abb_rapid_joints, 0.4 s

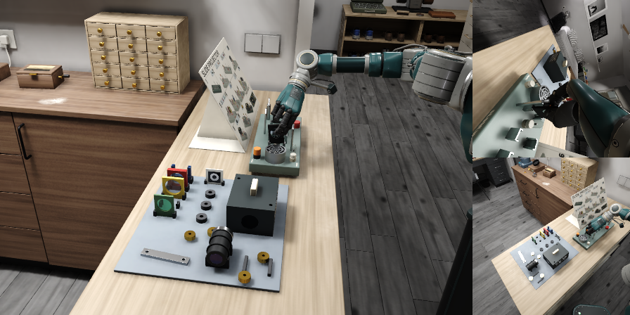R joints 105 146 -104 95 125 -71 -113, 129 -588 109, 36 -23 -90, 69 72 10, 0, tips 16 38 124, 25 52 126, 7 54 125, -10 43 56, -22 42 51. Torso joints 767. Base. Camera 969 303 695, -53 -69 -49, -80 60 2
MoveAbsJ [104.6,145.6,-104.4,95.1,124.8,-70.6,-112.8], vmax, fine, tool0;
g_MoveTo 0.2;
Set_thumb [16.0,37.8,124.2];
Set_index [25.0,52.4,125.5];
Set_middle [6.9,53.5,125.3];
Set_ring [-10.3,43.2,56.3];
Set_little [-21.7,42.2,51.1];
Set_torso [767.2];
Set_base [0.0,0.0,0.0];

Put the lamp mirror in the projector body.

MoveAbsJ [99.4,146.8,-106.9,96.8,131.3,-63.6,-120.8], vmax, fine, tool0;
g_MoveTo 0.0;
Set_thumb [20.2,63.9,112.1];
Set_index [19.9,37.8,118.7];
Set_middle [5.4,42.2,119.1];
Set_ring [-10.6,42.6,55.9];
Set_little [-21.5,41.7,50.7];
Set_base [0.0,-0.3,0.0];
